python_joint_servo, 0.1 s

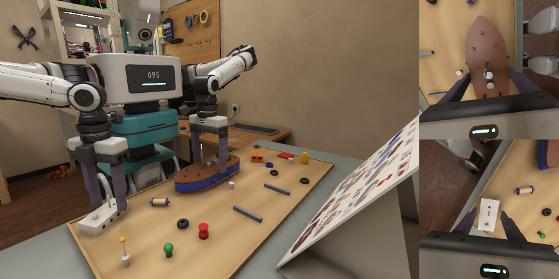R joints 114 69 -124 129 -90 76 -57, 344 -294 872, 0 0 -100, 92 40 0, 70. L joints 104 15 -110 103 -80 72 -7, 397 20 881, 1 0 -100, -100 2 -1, 109. Torso joints 337. Base. Camera 837 -449 1161, -65 70 -29, 74 67 -3
right.servo_j([1.994, 1.211, -2.162, 2.245, -1.578, 1.334, -0.993])
right.gripper.move(0.070)
left.servo_j([1.823, 0.258, -1.916, 1.802, -1.396, 1.251, -0.119])
left.gripper.move(0.109)
torso.move(0.337)
base.move(0.000, 0.000, 0.000)

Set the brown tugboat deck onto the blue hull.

right.servo_j([1.909, 1.210, -2.147, 2.237, -1.641, 1.297, -0.981])
left.servo_j([1.822, 0.257, -1.916, 1.800, -1.396, 1.252, -0.121])
left.gripper.move(0.099)
